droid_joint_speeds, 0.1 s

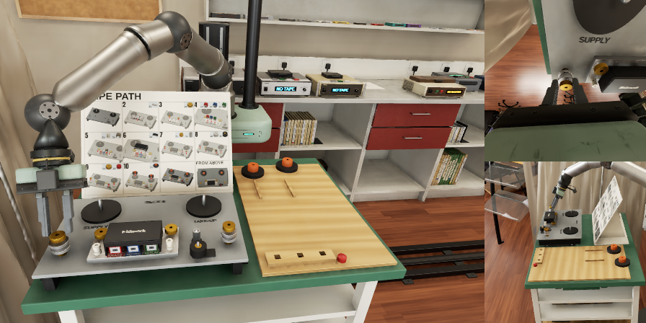R joints 23 60 -24 62 53 49 109, 702 -363 99, 47 6 -88, -13 99 0, 27. Torso joints 577. Base. Camera 1234 -108 509, -88 17 -45, 16 99 5

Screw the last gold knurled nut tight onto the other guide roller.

[-0.04, 0.15, -0.02, -0.30, -0.07, 0.09, 0.13, 0.76, 0.000, 0.000, 0.000, 0.00]
